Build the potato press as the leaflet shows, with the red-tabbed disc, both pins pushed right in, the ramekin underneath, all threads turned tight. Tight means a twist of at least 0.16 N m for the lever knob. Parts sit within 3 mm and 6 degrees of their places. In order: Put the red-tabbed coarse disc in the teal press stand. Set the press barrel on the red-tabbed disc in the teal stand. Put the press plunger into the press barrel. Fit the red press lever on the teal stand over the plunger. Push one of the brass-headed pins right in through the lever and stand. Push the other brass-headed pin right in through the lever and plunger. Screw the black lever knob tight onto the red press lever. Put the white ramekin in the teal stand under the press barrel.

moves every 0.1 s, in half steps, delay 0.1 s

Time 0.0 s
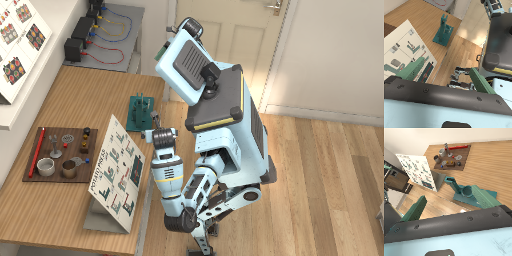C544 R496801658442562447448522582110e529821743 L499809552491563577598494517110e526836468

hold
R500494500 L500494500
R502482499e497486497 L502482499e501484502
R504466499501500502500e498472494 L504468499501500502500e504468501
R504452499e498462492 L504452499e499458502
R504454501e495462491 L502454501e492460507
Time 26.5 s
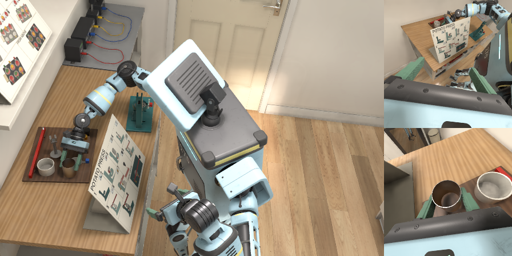C544 R402872550483562423402499521058e460808643 L509780447454563563578494563110e576807392

R503448523
R507448544
R510452562
R516456582500502500500
R521464597
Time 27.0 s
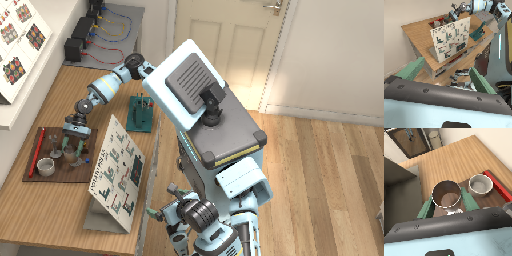C544 R403859561482562423402499522058e467803651 L509780447454563563578494563110e576807392

R527470605
R532474605
R536478603
R540480603499500498500
R546482598e582498536
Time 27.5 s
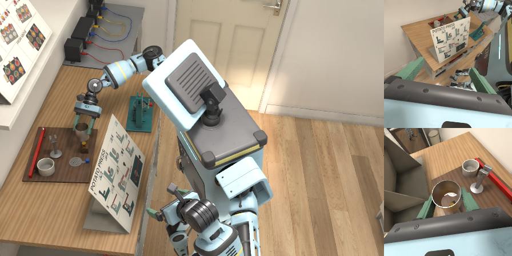C544 R412852589481562424403499522058e486799665 L509780447454563563578494563110e576807392

R548484592e581504530
R551486590500500500500
R556488595
R565490595
R568490591
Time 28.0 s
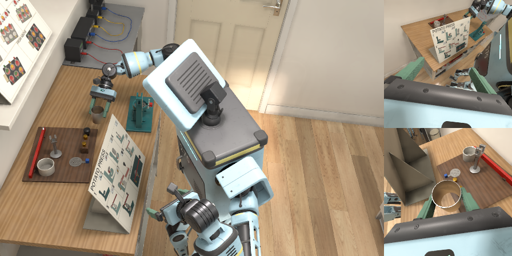C544 R426848615481562424403499523058e508799672 L509781447454563563578494563110e577807392

R572490587
R575492585500502500500e584502501
R580494580e584504497
R584494576
R586494570
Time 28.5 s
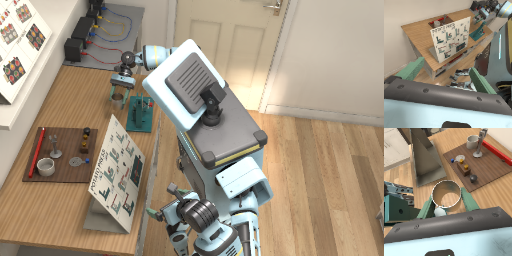C544 R447846638480562424403499524058e531798673 L509780447454563563578494563110e577807392

R587500563
R577506553
R564512541
R547518530e533510490
R532522519
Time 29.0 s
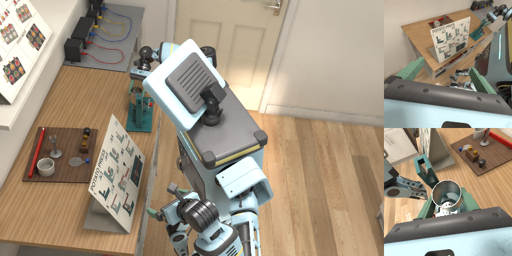C544 R467848652480562424403499524058e549797670 L509780447454563563578494563110e577807392

R516520510
R506514503
hold
hold
hold
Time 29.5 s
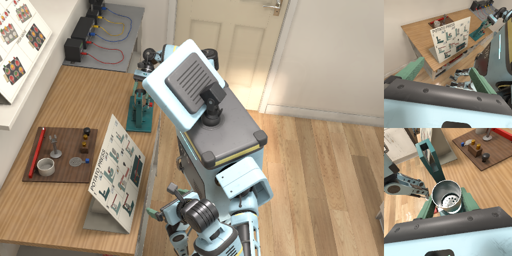C544 R470851654481563424403499524058e551799669 L509780447454563563578494563110e576807392

R500502500
R501506502498502501500
R499510503
R499514503
R500518500
R500518500
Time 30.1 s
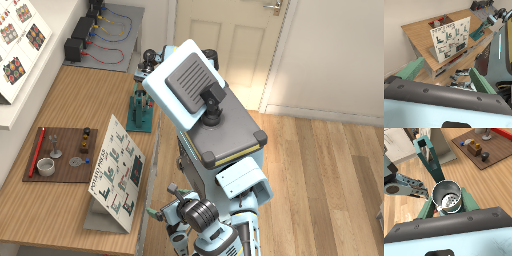C544 R470854654480562424403499525058e551800669 L509780447454563563578494563110e576807392

R500514500
R500510500
R500504500
hold
hold
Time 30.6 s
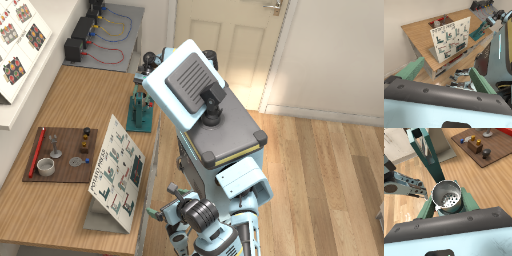C544 R470857654480562424403499525058e551801669 L509780447454563563578494563110e576807392

R500500500500500500519
hold
hold
hold
R501498502
R502492504
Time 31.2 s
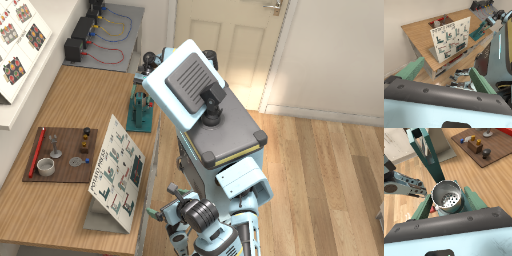C544 R470857654480562424403499525077e551801669 L509780447454563563578494563110e576807392

R502484508
R502474512
R501466515
R500460518501500497500
R492462515503500492500
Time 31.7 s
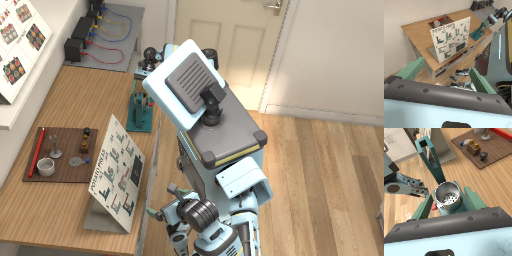C544 R471850657480562424403499525077e551799669 L509780447454563563578494563110e576807392

R478472509506500486500
R460484501510502481500
R444498491514504475500
R435508484517506471500
R430512478517506473500
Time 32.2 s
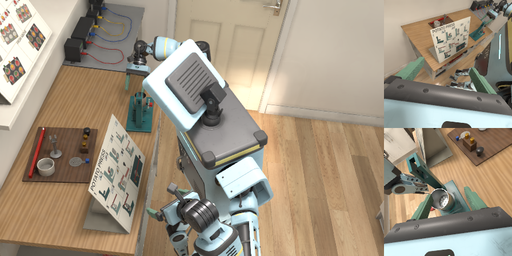C544 R461846658490571430405513527077e541792672 L509780447454563563578494563110e576807392

R427510472520508474500e417488505
R424510470521510476500
R418508464525512478500
R414508457526516480500
R410506448527518482500
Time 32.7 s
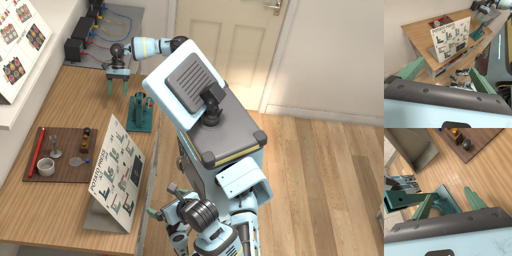C544 R440848649503584446413529540077e517788673 L509780447454563563578494563110e576807392

R410504443528518485500
R412500440526520489500
R418498437524520494500
R424496436523520497500
R427494432520520499500
